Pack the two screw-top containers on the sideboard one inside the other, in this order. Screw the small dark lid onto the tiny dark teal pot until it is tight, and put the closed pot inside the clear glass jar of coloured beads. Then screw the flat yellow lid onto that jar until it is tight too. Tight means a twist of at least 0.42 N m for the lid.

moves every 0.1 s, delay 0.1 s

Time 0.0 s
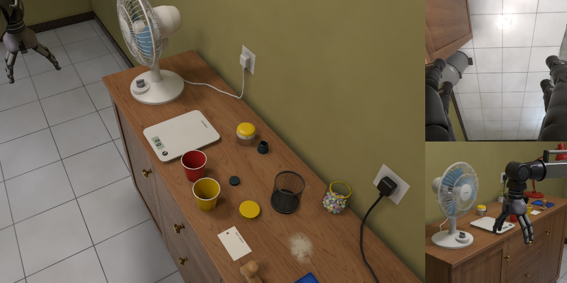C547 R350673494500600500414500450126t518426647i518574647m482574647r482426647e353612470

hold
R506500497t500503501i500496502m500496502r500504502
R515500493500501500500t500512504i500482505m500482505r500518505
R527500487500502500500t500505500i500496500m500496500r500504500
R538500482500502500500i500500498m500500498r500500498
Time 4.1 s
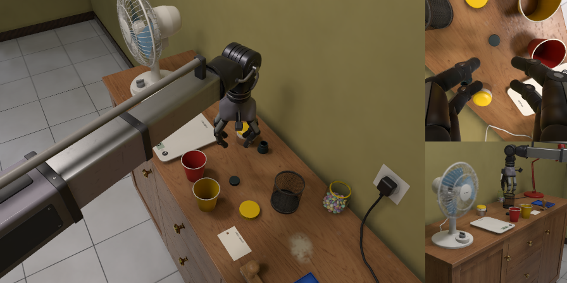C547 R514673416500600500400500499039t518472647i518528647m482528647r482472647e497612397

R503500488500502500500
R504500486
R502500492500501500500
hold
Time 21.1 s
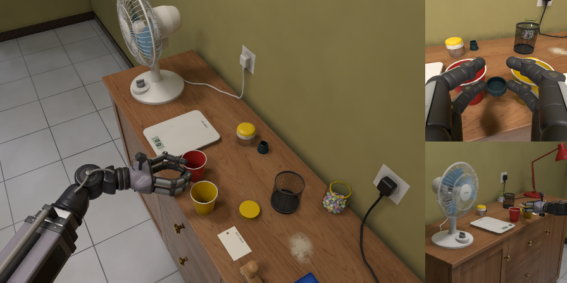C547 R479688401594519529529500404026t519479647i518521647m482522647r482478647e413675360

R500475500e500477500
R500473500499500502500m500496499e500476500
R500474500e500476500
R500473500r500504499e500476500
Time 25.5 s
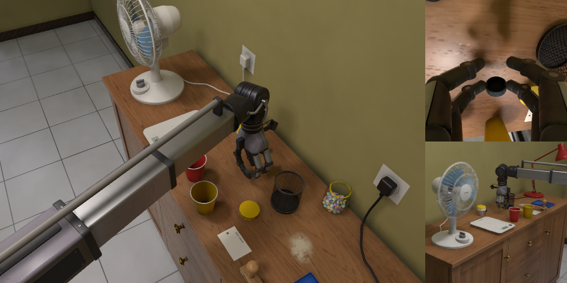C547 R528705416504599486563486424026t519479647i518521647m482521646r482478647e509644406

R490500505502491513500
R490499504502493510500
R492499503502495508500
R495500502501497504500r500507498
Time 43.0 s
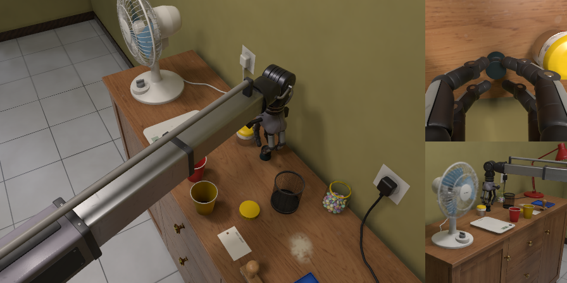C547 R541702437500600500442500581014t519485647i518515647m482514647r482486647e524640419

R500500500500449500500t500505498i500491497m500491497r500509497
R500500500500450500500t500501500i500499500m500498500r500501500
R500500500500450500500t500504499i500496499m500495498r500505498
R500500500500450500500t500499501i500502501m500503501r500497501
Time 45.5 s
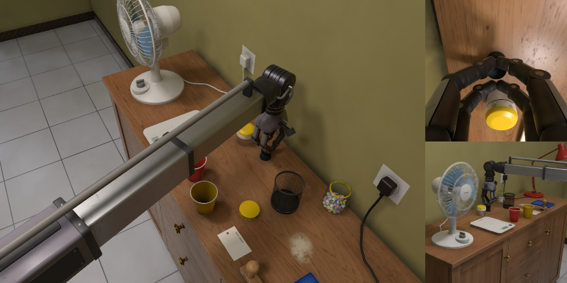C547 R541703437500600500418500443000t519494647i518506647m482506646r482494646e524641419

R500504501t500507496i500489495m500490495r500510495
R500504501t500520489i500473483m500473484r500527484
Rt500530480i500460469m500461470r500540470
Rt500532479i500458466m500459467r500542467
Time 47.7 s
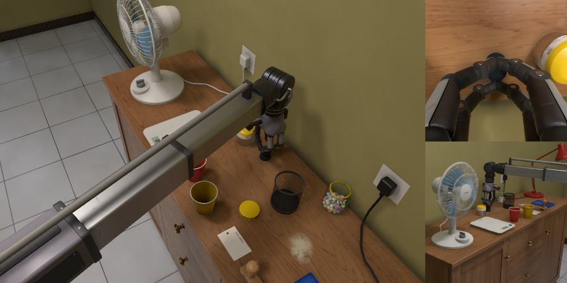C547 R541704437500600500472500596000t519496645i518505645m482504644r482495644e524643419

R501502501500558500500
R501502501500559500500
R500502501500558500500
R500502501500557500500
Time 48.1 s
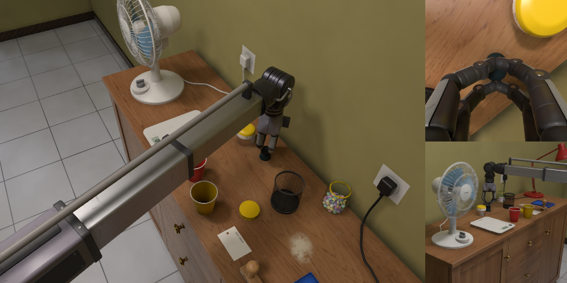C547 R541704437500600500551500586000t519496645i518505645m482504644r482495644e524643419

R500502501500557500500
R500502501500559500500
R500502501500558500500
R500502501500558500500
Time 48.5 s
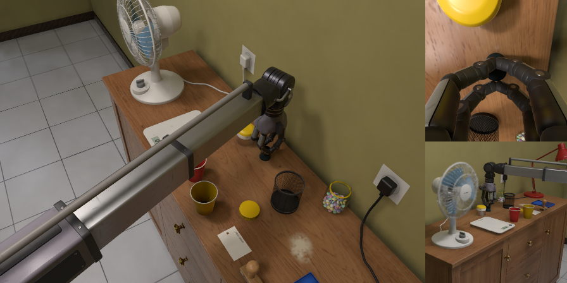C547 R541704437500600500597500523000t519496645i518505645m482504644r482495644e524643419

R501502501500558500500
R500501501500559500500
R500501501500554500500
R500501501500536500500
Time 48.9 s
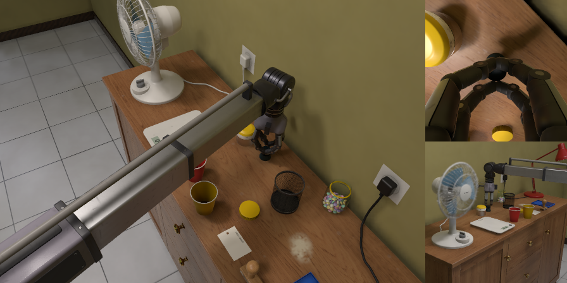C547 R541704437500600500585500447000t518496645i518505645m482504644r482495644e524643419

R500501501500514500500
hold
hold
hold
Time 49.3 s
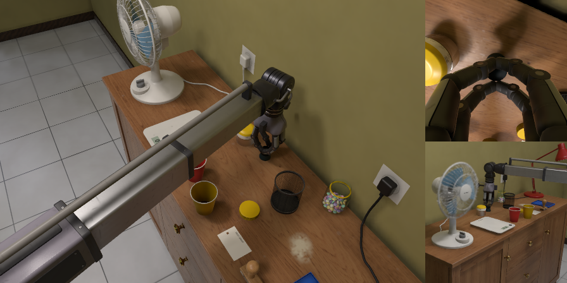C547 R541704437500600501578500437000t518496645i518505645m482504644r482495644e524643419

R501503501
R501505501
R501506501
hold
R502504503500500500500
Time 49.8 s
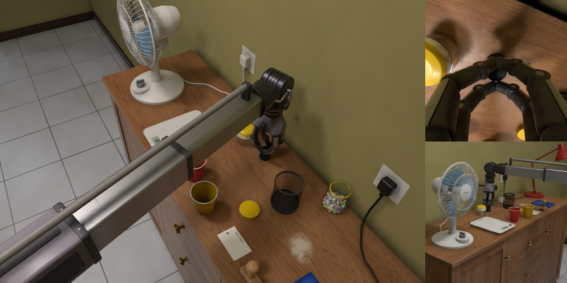C547 R541704437501600501578500437000t518496645i518505645m482504644r482495644e524644419

hold
hold
hold
hold
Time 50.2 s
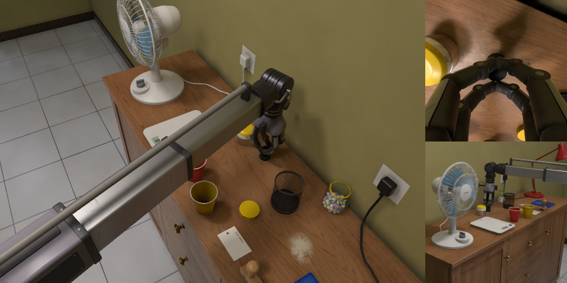C547 R541704437501600502578500437000t518496645i518505645m482504644r482495644e524644419

R502504503499521501500
R502504503499543501500
R502504502500555501500
R502504502500552501500
R502504502499493500500
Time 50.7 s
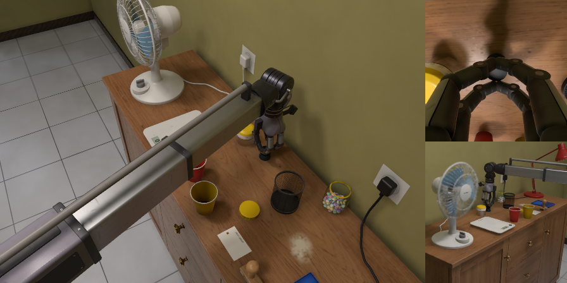C547 R541704437501600502532501405000t518496645i518505645m482504644r482496644e524644419

hold
hold
hold
R502504503500500501500
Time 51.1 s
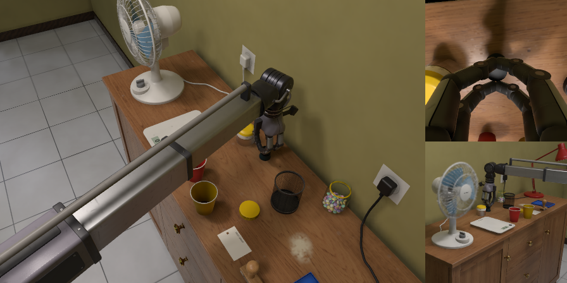C547 R541704437501600501546500411000t519497644i518505645m482504644r482495644e524644419

R502504503500502501500
R502504502500518501500
R502504503500534501500
R502504502499529501500
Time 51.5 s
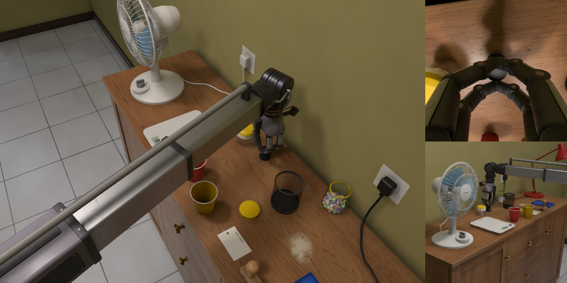C547 R541704437501600502531501405000t518496645i518505645m482504644r482496644e524644419

R502504502499514501500
hold
hold
hold
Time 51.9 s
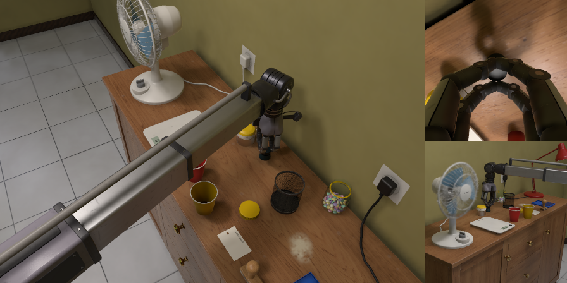C547 R541704437501600502513501401000t518496645i518505645m482505644r482496644e524644419

hold
hold
hold
hold
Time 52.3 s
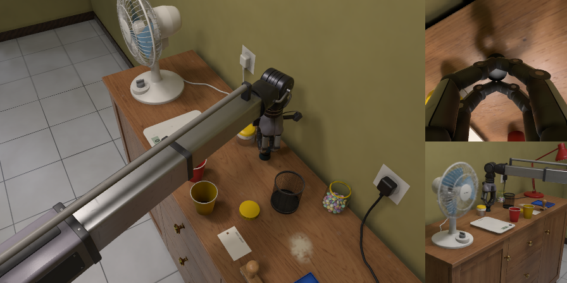C547 R541704437501600502512501401000t518496645i518505645m482504644r482496644e524644419

R502505502
hold
hold
hold
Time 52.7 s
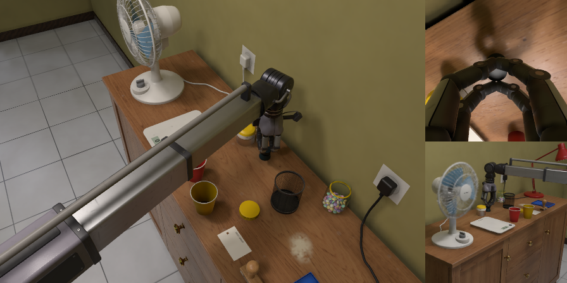C547 R541704437501600502512502401000t518496645i518505645m482504644r482495644e524644419

hold
R502505502499517501500
R502505502499532501500
R502505502499528501500r500540469
R502505503500497500500
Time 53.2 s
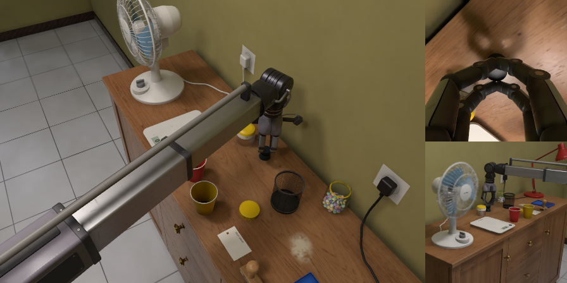C547 R541704437501600501484502401000t518496645i518504645m482505644r482496644e524644419

hold
hold
hold
hold
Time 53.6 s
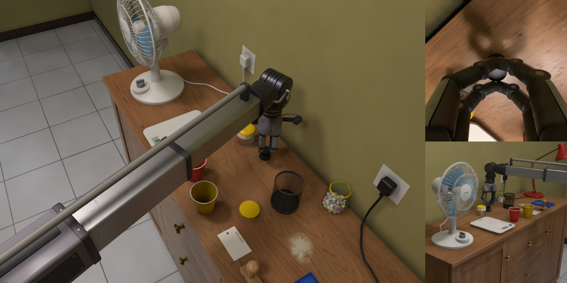C547 R541704437502600502494502400000t519496644i518505645m482504644r482495644e523644419

R503504503499520501500
R503504503500537502500
R503505503500531502500
R502505502
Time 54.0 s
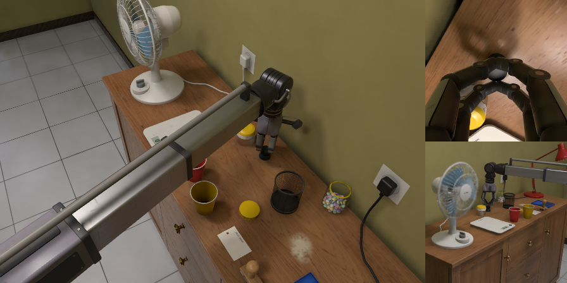C547 R541704438502600502461503408000t518496645i518504645m482505644r482496644e524644419

R502505502499503501500
hold
hold
R502504502499501501500
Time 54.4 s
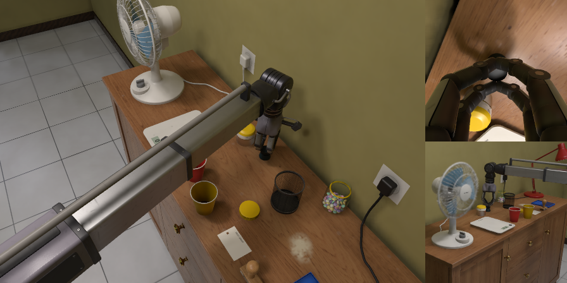C547 R541704438502600502460503409000t518496645i518505645m482504644r482496644e524644419

R502501502
R502498502e501493500
R502495501e501492500
hold
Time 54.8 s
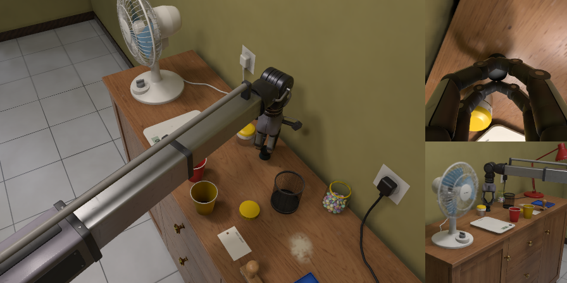C547 R542704438501600501459501409000t519496645i518505645m482504644r482495645e524642419

Rr500541468
Ri500458466
hold
Rm500459468
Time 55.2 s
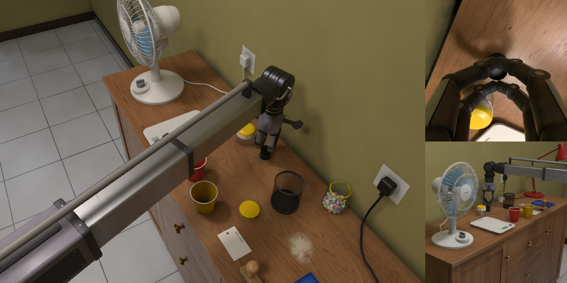C547 R542703438501600501459501409000t519496645i518505645m482505645r482496645e524641419

Rt500528481i500459468m500461470r500539470
Rt500515490i500474483m500475484r500524484
R500500500499500501500t500492499i500503497m500503498r500496498
Rt500479502i500520502m500521502r500479502
Rt500480502i500522502m500522502r500479502
Rm500518503
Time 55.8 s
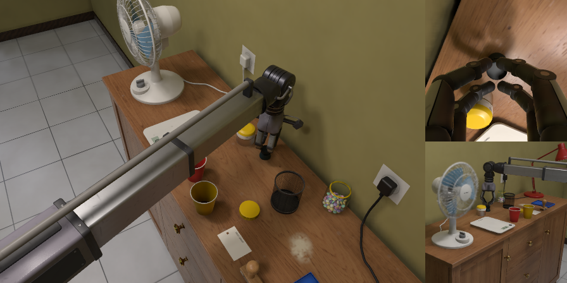C547 R542703438500600500459500409023t519479646i518518646m482519646r482481646e524641420

hold
Rt500499500m500502500r500498500
hold
R500501500i500499500
R500505500t500501500m500499500r500501500e500505500
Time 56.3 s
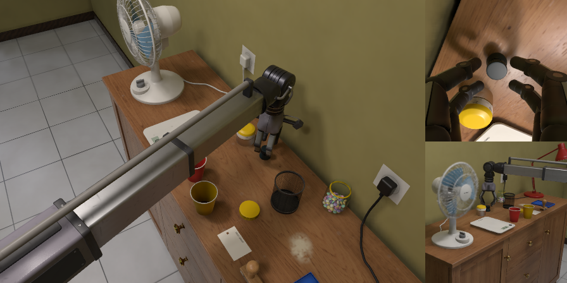C547 R542703438500600500459500409036t519474647i518526646m482526646r482474646e524641420

R500509500e500509500
R500510500e500510500
hold
hold
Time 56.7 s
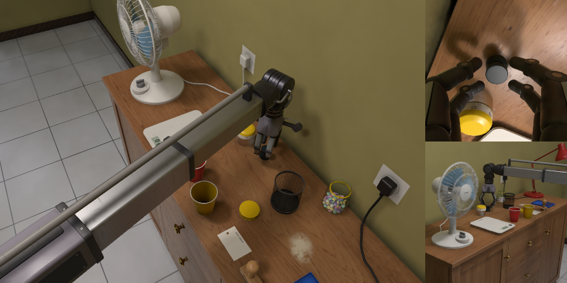C547 R542706438500600500459500409034t519475647i518525646m482525647r482475646e524645420

hold
Rt500504500i500496500m500496500r500503500
Rt500510500i500491500m500491500r500509500
Rt500512500i500488500m500488500r500511500
Rt500505500i500492500m500492500r500508500
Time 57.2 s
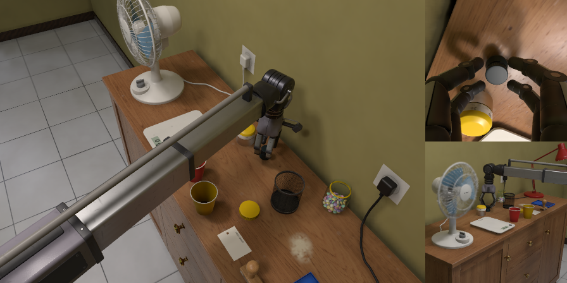C547 R542706438500600500459500409023t519481647i518520647m482520647r482480646e524645420

Rt500504498i500494498m500494498r500506498
Rt500503500i500498500m500497500r500502500
Rt500502500i500498500m500498500r500502500
Rt500504499i500493498m500493498r500506498
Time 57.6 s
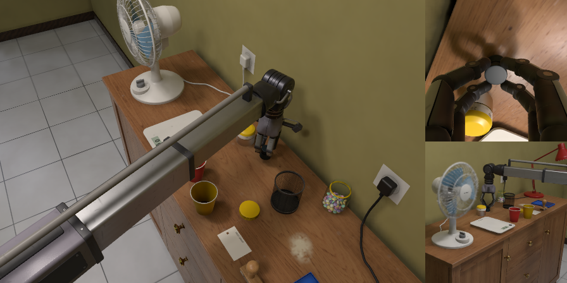C547 R542706438500600500459500409011t519487646i518514646m482514646r482485646e524645420

Rt500504498i500491497m500491497r500509497
Rt500506498i500491497m500491497r500509497
Rm500492497
hold
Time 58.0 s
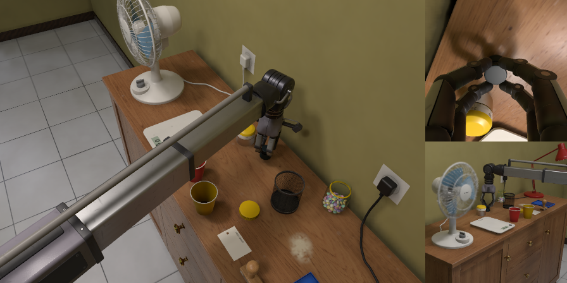C547 R542706438500600500459500409006t519488646i518511646m482511646r482488646e524645420

hold
R500499500
R500495500e500495501
R500487500e500488501
R500479500e500480500
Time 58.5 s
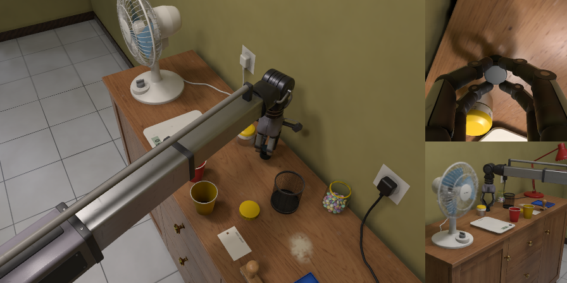C547 R542705438500600500459500409006t519489646i518511646m482511646r482488646e524642420

R500473500e500476500
R500469500e500476500
R500469500e500476500
R500469500e500476500
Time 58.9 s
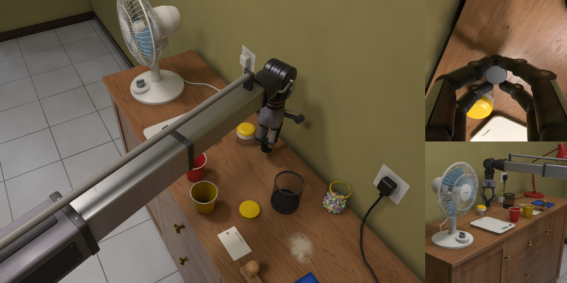C547 R542695438500600500459500409006t519489646i518511646m482511646r482488646e524632420

R500470500e500477500
R500470500e500477500
R500470500e500476500
R500473500e500477500
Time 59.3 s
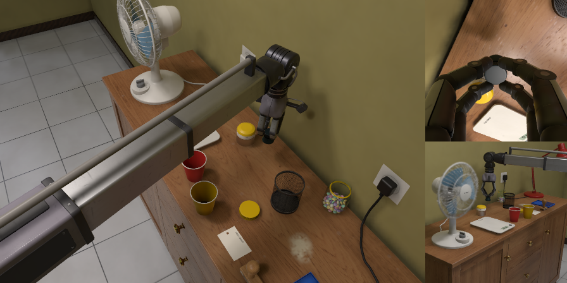C547 R542685438500600500459500409006t519489646i518511646m482511646r482488646e524622420

R500477500e500478500
R500486500e500486500
hold
hold
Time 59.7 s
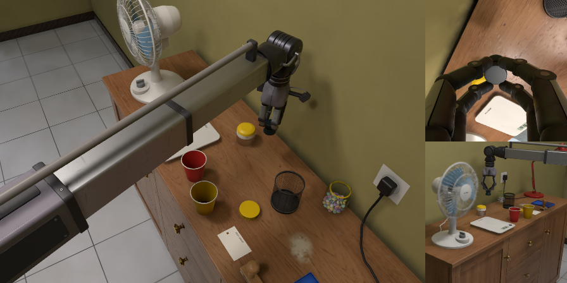C547 R542678438500600500459500409006t519489646i518511646m482511646r482488646e524616420

hold
hold
R500500500500499500500
R502500497500492500500
R504500492500482500500
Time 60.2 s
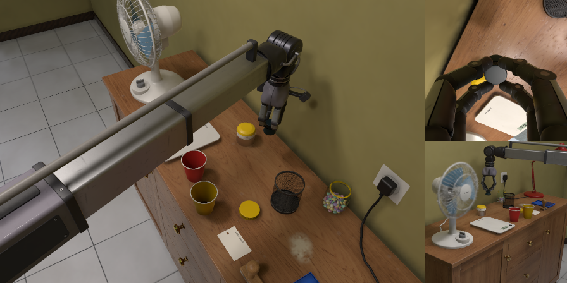C547 R542678438500600500460500408006t519489646i518511646m482511646r482488646e525616419

R506500487500471499500
R507500484501463499500
R507500482501458499500i500493497m500492497r500508497
R508500480500455499500i500492497
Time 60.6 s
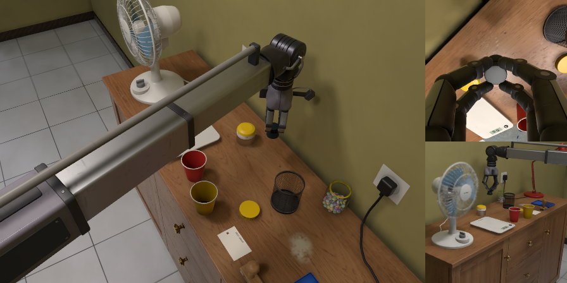C547 R544678433501600501502501400006t519489646i518511646m482511646r482488646e526616413

R510500480500454498500
R511500480500453498500
R510500481500453498500
R511500481500453498500
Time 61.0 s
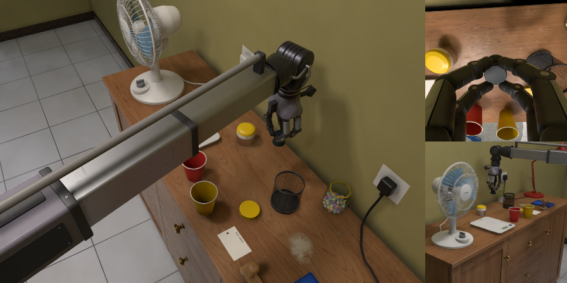C547 R548678424502600502562500421006t519488646i518510646m482511646r482488646e529616405

R512500481499453498500
R512500481499453498500
R512500482499454498500
R513500482499454497500
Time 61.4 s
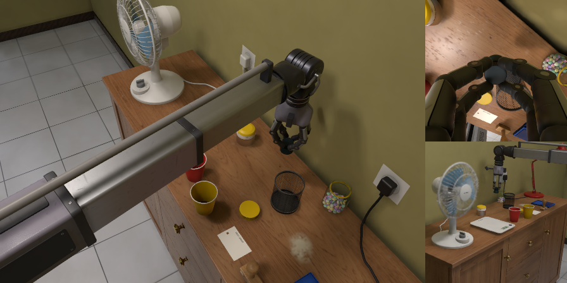C547 R553678417503600503597498476006t519488646i518510646m482511646r482488646e532616397

R514500483499454497500
R514500482498453497500
R514500483498454497500
R514500484498454497500
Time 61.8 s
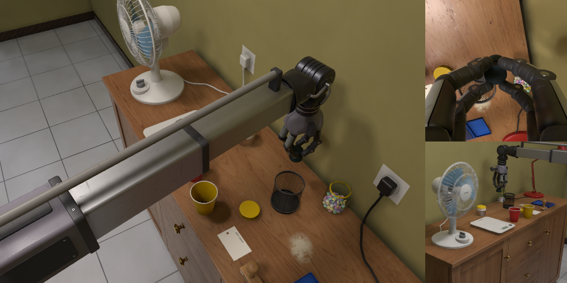C547 R558678409505600504592494539006t519488646i518510646m482511646r482488646e536616391

R514500484498453497500
R515500483498453497500
R515500484498455497500
R516500485497453497500
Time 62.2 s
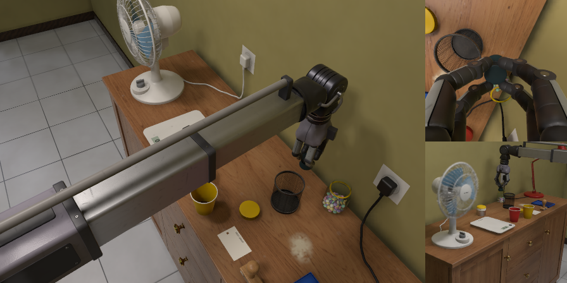C547 R564678403506600505549493587006t519488646i518510646m482511646r482488646e541616384

R517500486497454496500
R517500487497455496500
R518499488497456496500
R519500489497458497500
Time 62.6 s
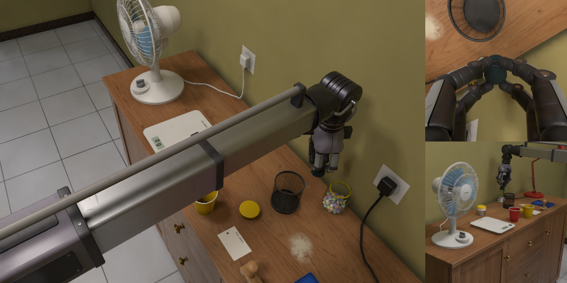C547 R571678397508600506487496599006t519488646i518510646m482511646r482488646e546616379

R519500490497467497500
R519500491498476497500
R519499492499487498500
R519499492500497499500
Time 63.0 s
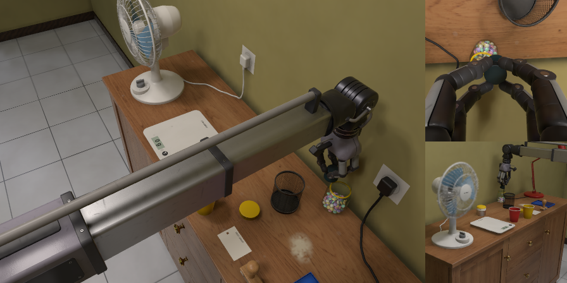C547 R579677393510599506447500585006t519488646i518510646m482511646r482488646e553616376

R516500494
R511500496
R505500499
hold
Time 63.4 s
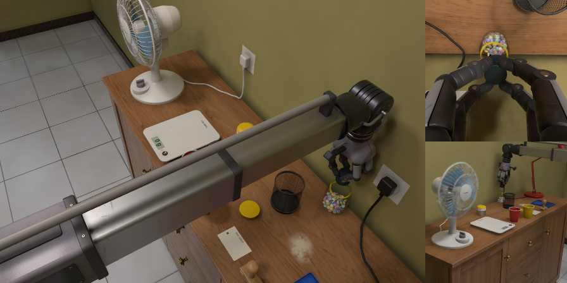C547 R585677391510599506446500584006t519488646i518510646m482511646r482488646e557616374

R500500500
hold
R500501500
R500505500e499506499
R500513500e499513499
R500521500e499520499
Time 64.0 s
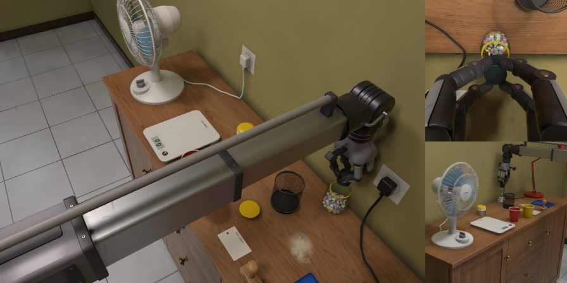C547 R585679391510599506447500585006t519488646i518510646m482511646r482488646e557618374

R500525500e499524499
R500523500e499523499
R500516500e499516499
hold
